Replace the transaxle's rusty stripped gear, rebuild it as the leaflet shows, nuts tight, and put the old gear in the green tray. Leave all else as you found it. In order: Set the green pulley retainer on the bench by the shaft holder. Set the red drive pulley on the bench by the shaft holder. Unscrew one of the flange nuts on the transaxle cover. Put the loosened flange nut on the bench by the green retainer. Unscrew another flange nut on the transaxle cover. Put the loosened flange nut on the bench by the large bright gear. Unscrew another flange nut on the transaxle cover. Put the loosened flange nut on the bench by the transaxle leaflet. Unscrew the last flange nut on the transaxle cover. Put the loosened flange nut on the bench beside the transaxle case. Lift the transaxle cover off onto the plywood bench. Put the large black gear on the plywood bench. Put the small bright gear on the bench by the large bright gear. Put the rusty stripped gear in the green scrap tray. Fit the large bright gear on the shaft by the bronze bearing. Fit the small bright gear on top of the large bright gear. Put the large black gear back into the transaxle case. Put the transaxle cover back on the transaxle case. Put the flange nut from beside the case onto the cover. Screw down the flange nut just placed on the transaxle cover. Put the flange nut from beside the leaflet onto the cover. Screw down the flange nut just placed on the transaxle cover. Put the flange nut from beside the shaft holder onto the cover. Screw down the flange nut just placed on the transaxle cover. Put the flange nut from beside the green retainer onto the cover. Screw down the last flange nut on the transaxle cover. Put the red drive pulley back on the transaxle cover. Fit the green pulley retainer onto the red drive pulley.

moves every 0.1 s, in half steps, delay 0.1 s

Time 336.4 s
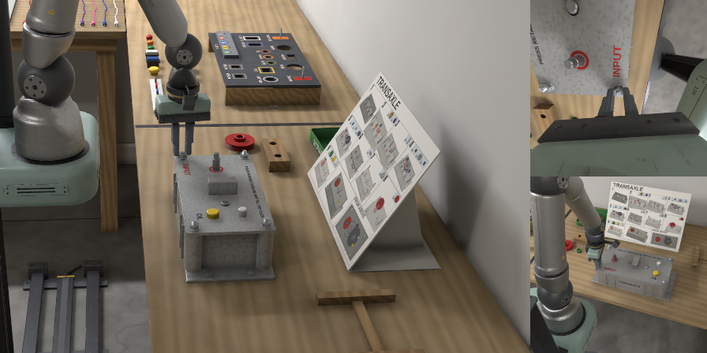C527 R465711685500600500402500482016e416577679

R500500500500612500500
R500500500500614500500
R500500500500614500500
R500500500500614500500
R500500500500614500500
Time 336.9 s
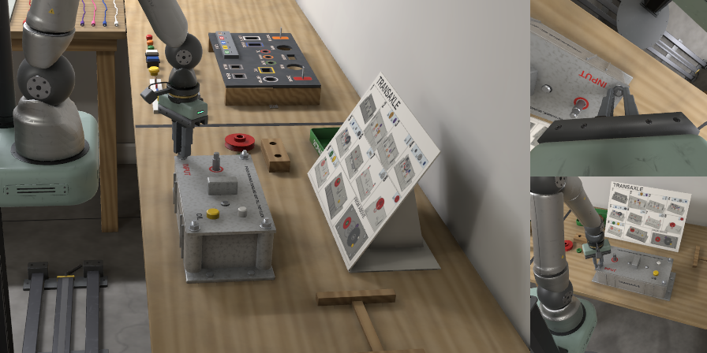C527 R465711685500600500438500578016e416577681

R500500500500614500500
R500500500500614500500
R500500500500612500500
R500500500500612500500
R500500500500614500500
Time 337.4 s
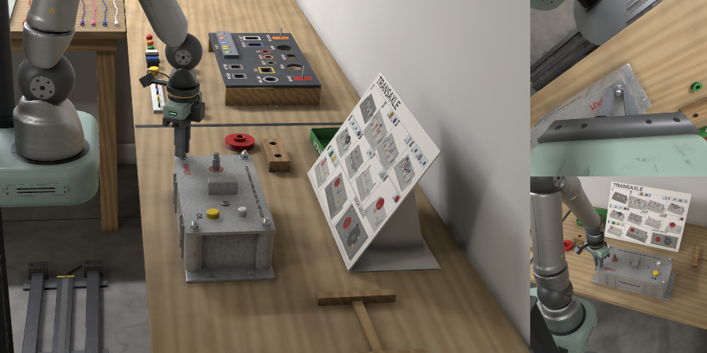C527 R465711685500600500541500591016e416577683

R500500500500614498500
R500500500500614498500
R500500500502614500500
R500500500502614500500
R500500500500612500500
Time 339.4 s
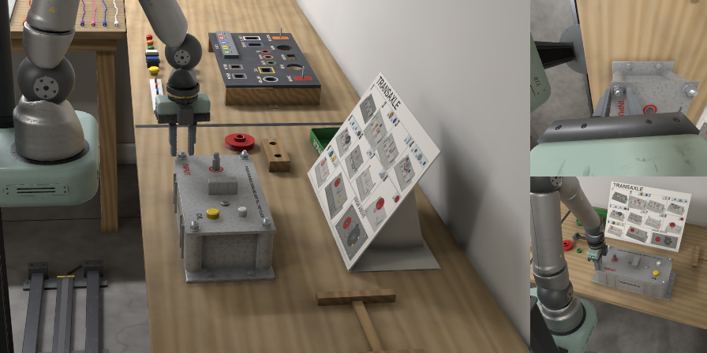C527 R465711685500600500594500534027e416577684

R500500500500388500500
R500500500500386500500
R500500500500386500500
R500500500500386500500
R500500500500386500500
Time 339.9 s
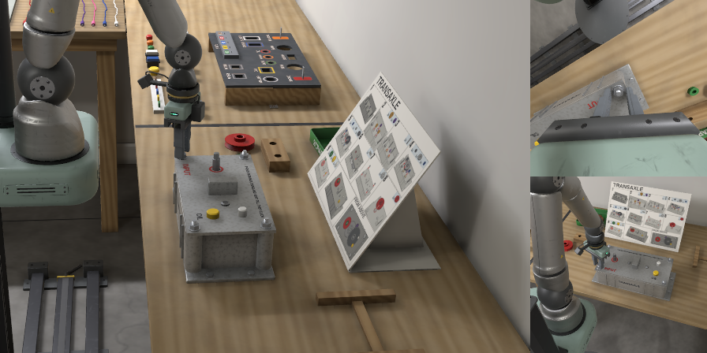C527 R465711685500600500524500597027e416577683

R500500500498388500500
R500500500498388500500
R500500500500386500500
R500500500500386500500
R500500500500386500500
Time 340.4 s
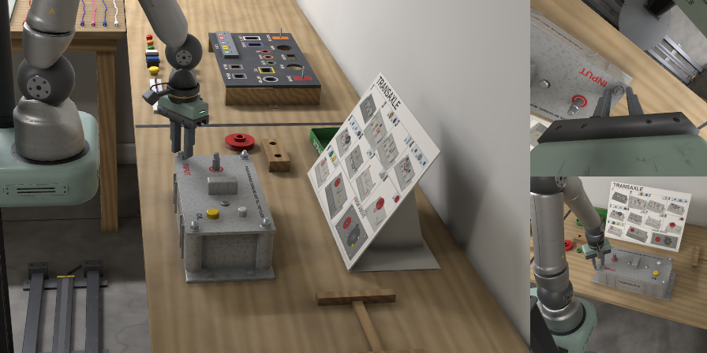C527 R465711685500600500418500557027e416577681

R500500500500386500500
R500500500500386500500
R500500500500386500500
R500500500500388500500
R500500500500388500500e499500486
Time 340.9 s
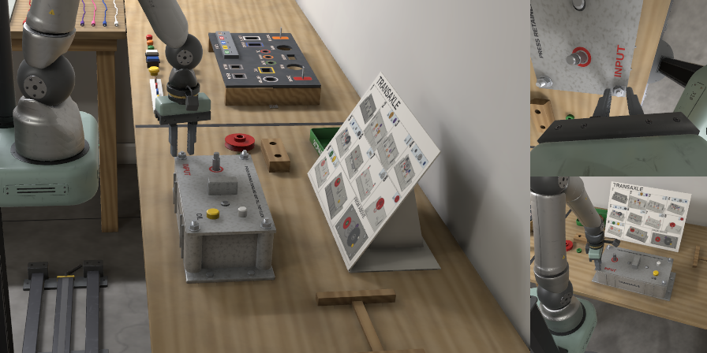C527 R465711685499600500411500454027e416577679

R500500500500394500500
R500500498500434498500
hold
R500500500500498500500
R500500500
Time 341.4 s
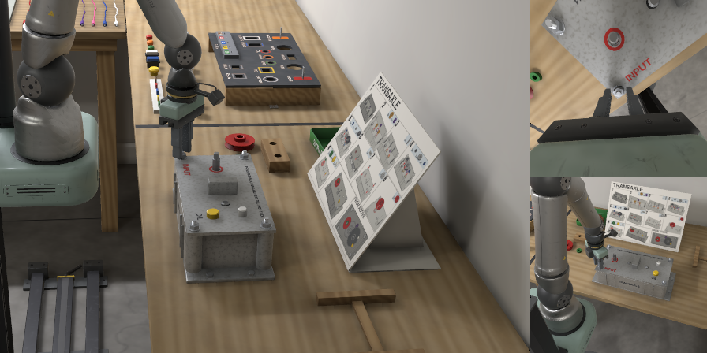C527 R465711685500600500455500411027e416577677

R500500500500500500473
hold
hold
hold
R500500500500508500500
R500500500500548500500
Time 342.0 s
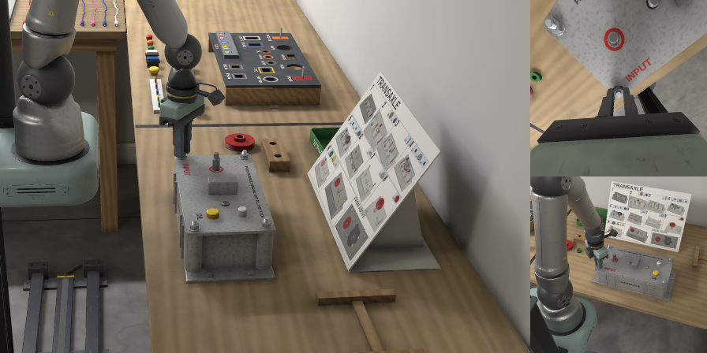C527 R465711685500600500455500411016e416577677

R500500500500592500500
R500500500500610500500
R500500500502614500500
R500500500502614500500
R500500500500614500500
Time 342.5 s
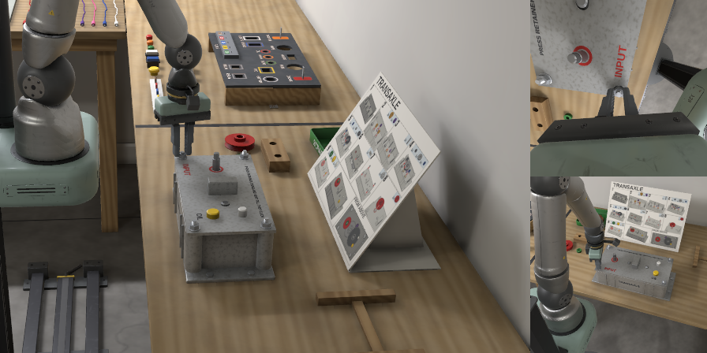C527 R465711685500600500404500471016e416577679

R500500500500614500500
R500500500500612500500
R500500500502612500500
R500500500502614500500
R500500500500614500500
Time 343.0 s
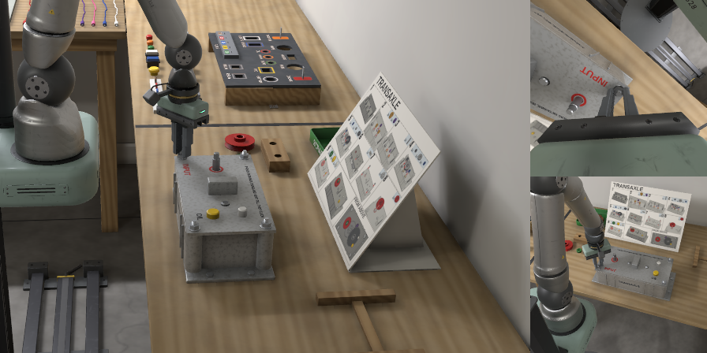C527 R465711685500600500430500571016e416577681

R500500500500614500500
R500500500502614500500
R500500500502614500500
R500500500500612500500
R500500500502614500500
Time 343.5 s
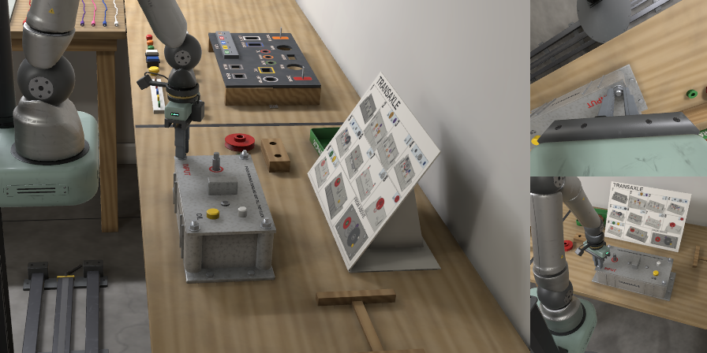C527 R465711685500600500531500595016e416577682

R500500500502614500500
R500500500500614500500
R500500500500614500500
R500500500502614500500
R500500500502614500500
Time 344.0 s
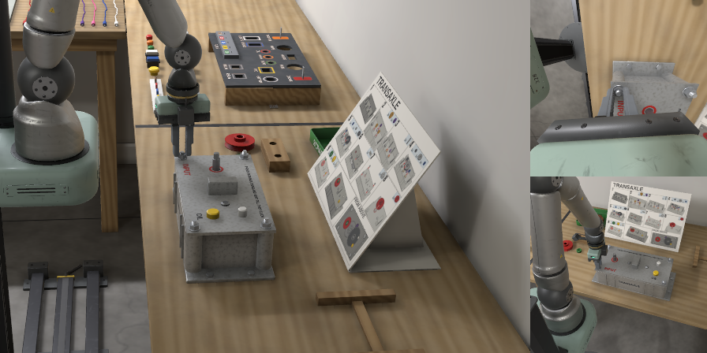C527 R465711685500600500599500517016e416577684

R500500500500614500500
R500500500500612500500
R500500500500606500511
R500500500500566500500
R500500500500522500500
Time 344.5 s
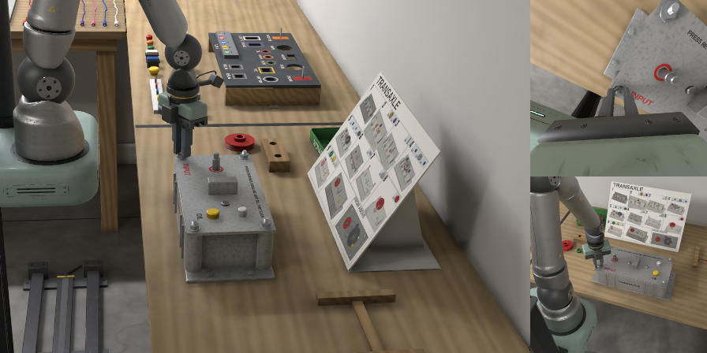C527 R465711685500600500562500422016e416577686

hold
R500500500500492500500
R500500500500450500500
R500500500500408500500
R500500500500390500500
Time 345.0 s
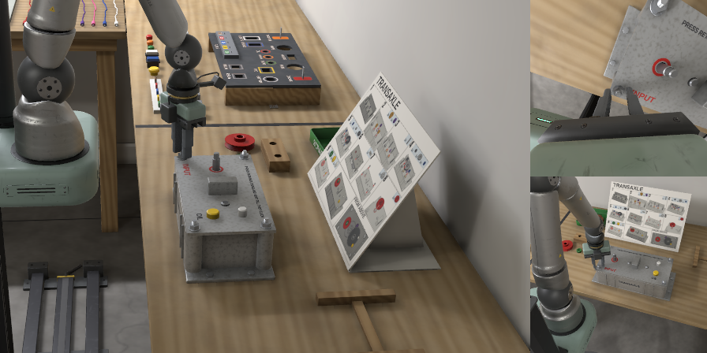C527 R465711685500600500567500426027e416577686

R500500500500386500500
R500500500500386500500
R500500500500386500500
R500500500500386500500
R500500500500388500500
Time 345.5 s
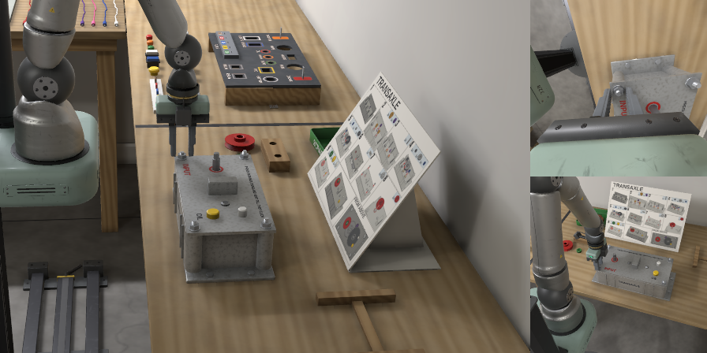C527 R465711685500600500599500513027e416577684

R500500500500388500500
R500500500500386500500
R500500500500386500500
R500500500500386500500
R500500500498386500500
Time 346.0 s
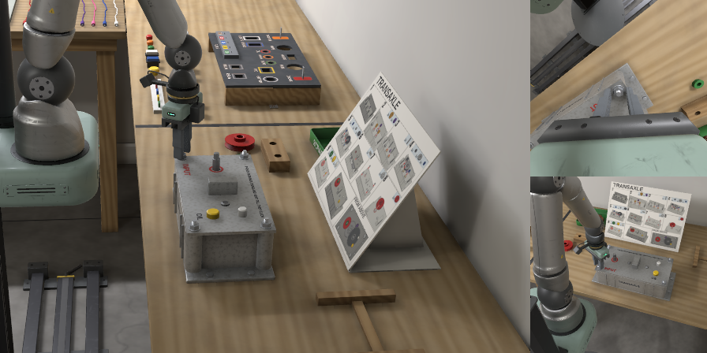C527 R465711685500600501524499597027e416577682

R500500500498386500500
R500500500500388500500
R500500500500388500500
R500500500500386500500
R500500500500386500500
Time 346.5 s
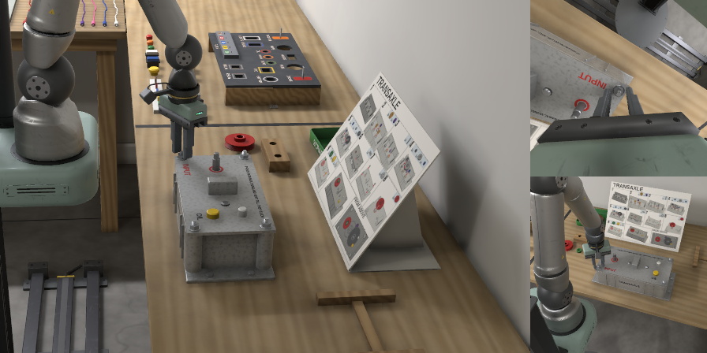C527 R465711685500600500433500574027e416577681

R500500500500388500500
R500500500500388500500
R500500500500386500500
R500500500500386500500
R500500500500386500500
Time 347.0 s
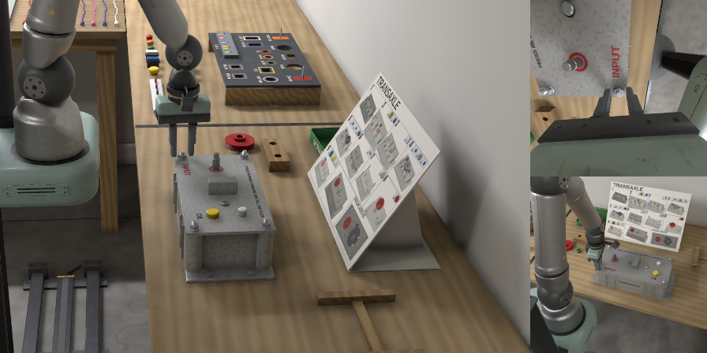C527 R465711685499600500407500464027e416577679

R500500500500394498500
R500500500500434498500
R500500500500478500500
hold
hold
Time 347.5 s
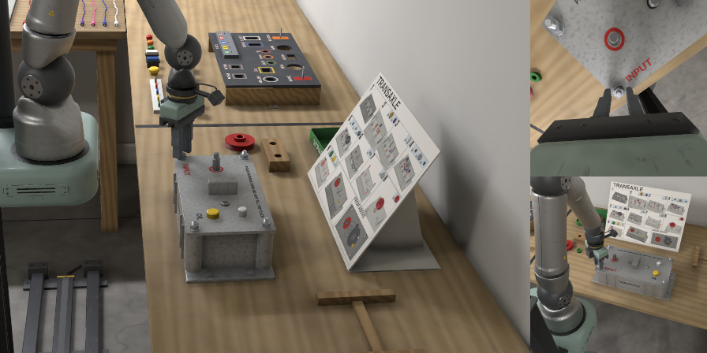C527 R465711685500600500455500411027e416577678

R498500500500500500473
hold
hold
hold
R500500500500510500500
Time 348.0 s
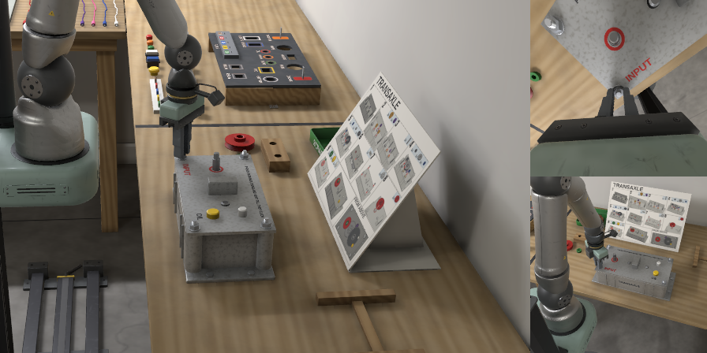C527 R465711685500600500455500411016e416577678

R500500500500550500500
R500500500500592500500
R500500500500608500500
R500500500500612500500
R500500500500614500500
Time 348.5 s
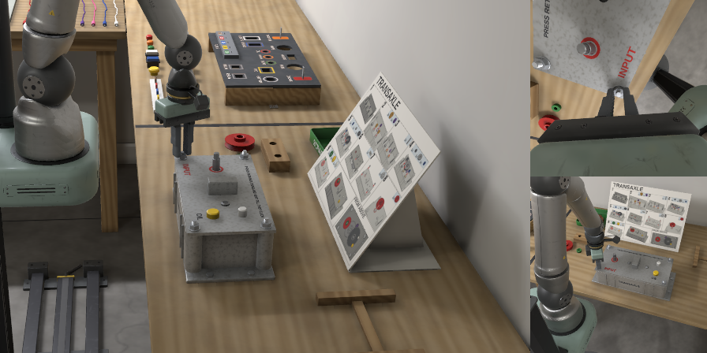C527 R465712685500600500413500450016e416577679

R500500500502614500500
R500500500502614500500
R500500500500614500500
R500500500500614500500
R500500500500614500500
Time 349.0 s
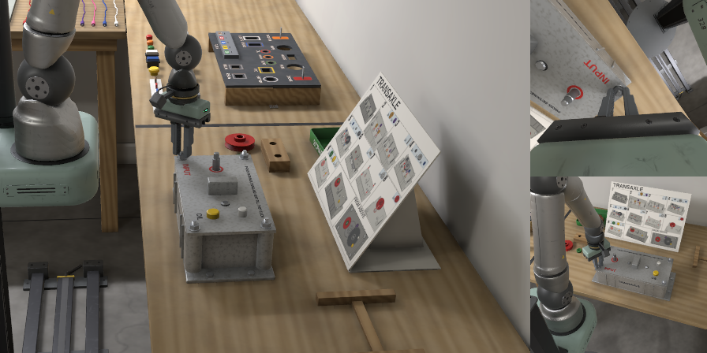C527 R465712685500600500416500554016e416577681

R500500500500612500500
R498500500502614500500
R498500500502614500500
R498500500502612500500
R498500500502614501500
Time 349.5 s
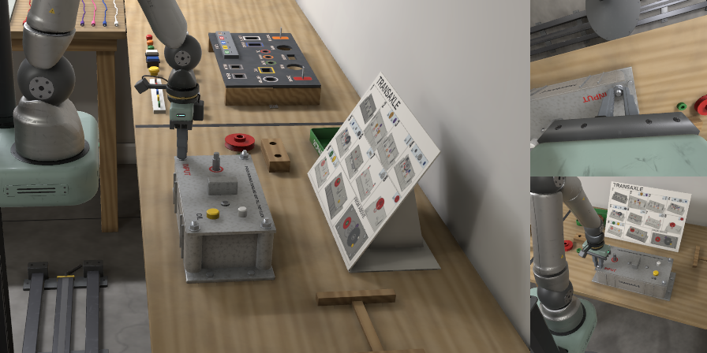C527 R465712685501600500509500600016e416577682

R498500500502614501500
R498500500500614500500
R498500500500614500500
R500500502502614500500
R500500502502614500500
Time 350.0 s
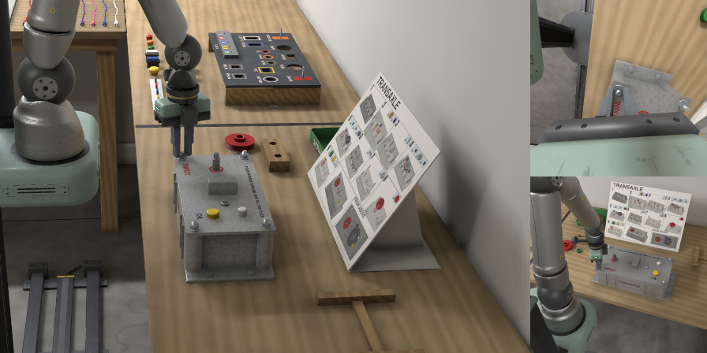C527 R465712685500600500593500538016e416577684

R500500502502614500500
R500500502500614500500
R500500502500614500500
R500500502502606500511
R500500502502564500500
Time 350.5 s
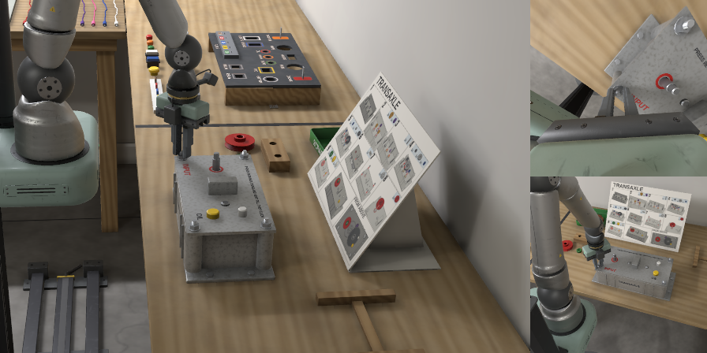C527 R465712685500600499576500435016e416577686

R500500500500514500500
R500500498500454500500
R500500500500408500500
R500500500500390500500
R500500500500388500500
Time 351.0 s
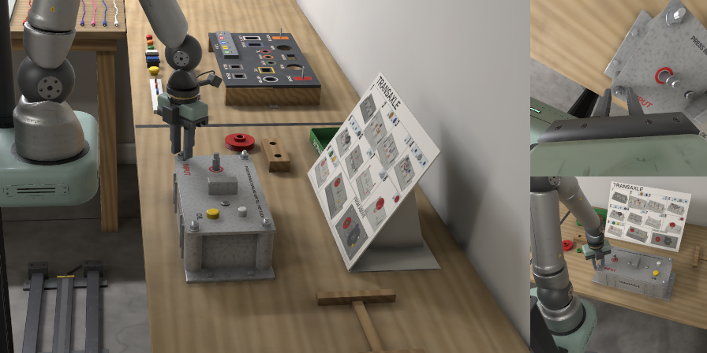C527 R465712685500600500581500441027e416577686

R500500500500386498500
R500500500500386500500
R500500500500386500500
R500500500500386500500
R500500500500386500500
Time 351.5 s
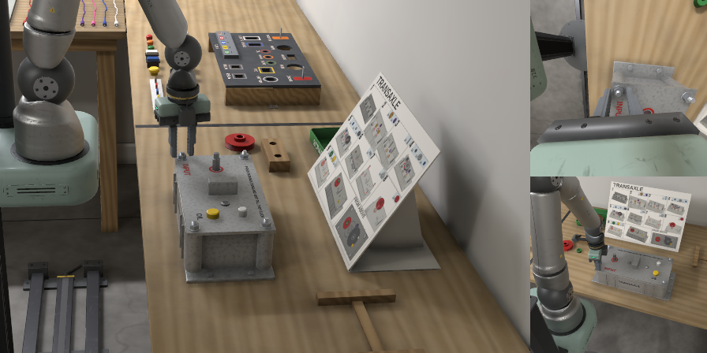C527 R465712685500600500590500544027e416577684

R500500500500386500500
R500500500498388500500
R500500500498388500500
R500500500500386500500
R500500500500386500500
